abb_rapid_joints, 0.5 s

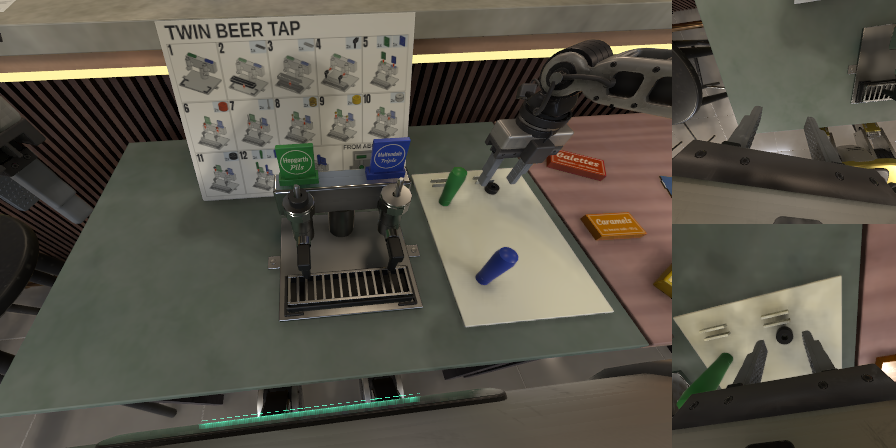R joints 90 63 -104 90 -90 76 -153, 461 -374 38, 0 0 -100, -1 -100 0, 50. L joints 95 72 -73 128 -75 106 -142, 321 274 210, 0 0 -100, -35 -94 0, 59. Torso joints 332. Base. Head -6 55. Camera 112 -8 428, 57 -6 -82, -10 -99 0
T_ROB_R: MoveAbsJ [90.0,63.3,-103.8,89.5,-89.8,76.1,-153.3], vmax, fine, tool0;
T_ROB_R: g_MoveTo 50.2;
T_ROB_L: MoveAbsJ [95.0,71.7,-73.3,127.8,-75.0,105.8,-141.7], vmax, fine, tool0;
T_ROB_L: g_MoveTo 59.5;
Set_torso [331.8];
Set_base [0.0,0.0,0.0];
Set_head [-6.0,55.1];

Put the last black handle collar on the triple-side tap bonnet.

T_ROB_R: MoveAbsJ [88.7,62.6,-105.3,88.4,-90.1,73.5,-153.6], vmax, fine, tool0;
Set_base [-0.1,0.0,0.0];
Set_head [-6.2,55.0];
